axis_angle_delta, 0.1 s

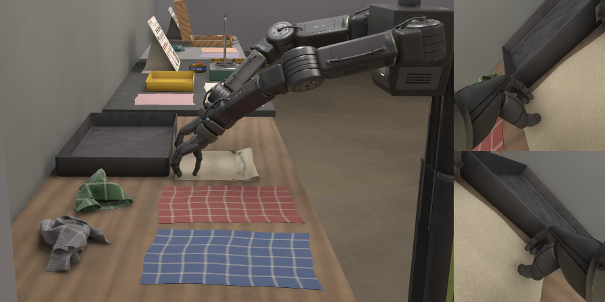R 660 -163 12, 2 0 -100, 100 0 2, 29, tips 13 19 104, 18 60 105, 3 61 105, -11 61 102, -23 62 91. L 662 39 13, 2 0 -100, -100 0 -2, 29, tips 12 -19 104, 17 -61 105, 3 -60 105, -10 -61 102, -23 -62 91. Base. Camera 617 1782 570, -4 -96 -27, -100 3 1

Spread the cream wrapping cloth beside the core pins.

right position: -0.1 0.0 -0.4; rotation: -0.03 0.94 0.33 0.1; gripper: 2.2; thumb: 0.1 0.8 -0.1; index: 0.0 -0.4 -0.1; middle: 0.0 -0.3 0.0; ring: 0.0 -0.5 0.0; little: 0.0 -0.5 0.0
left position: 0.0 0.0 -0.4; rotation: 0.90 0.11 -0.43 0.1; gripper: 1.7; thumb: 0.1 -1.4 -0.3; index: 0.0 0.7 -0.1; middle: 0.0 0.4 -0.1; ring: 0.0 0.5 0.0; little: 0.0 0.5 0.0
base: 0.0 0.0 0.0
